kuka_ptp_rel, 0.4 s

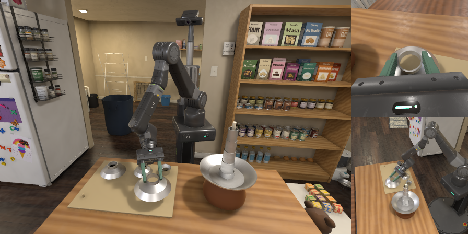R joints 45 55 84 98 42 49, 596 -315 100, 86 7 -50, 8 -100 0, 53. Torso joints 492. Base. Camera 1148 -330 565, -92 16 -35, 16 99 3

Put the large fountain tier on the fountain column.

PTP_REL {A1 -2.34, A2 -10.99, A3 0.16, A4 -13.38, A5 1.49, A6 15.72}
GRIP(42.5)
